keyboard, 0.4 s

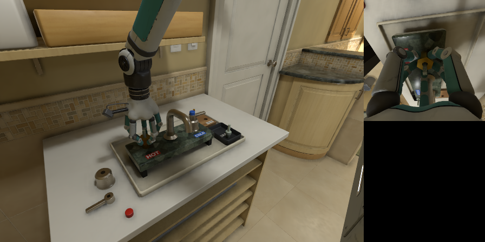R -124 357 498, 0 100 0, 41 0 91, 34, tips 0 -25 146, 24 -8 146, 15 20 146, -15 20 147, -22 -9 147. Base. Camera 469, 0 51 86, 100 0 0

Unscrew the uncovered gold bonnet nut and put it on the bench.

> q46 x19 thumb 0 13 -9 index -18 6 -13 middle -12 -16 -14 ring 11 -16 -15 little 18 7 -13
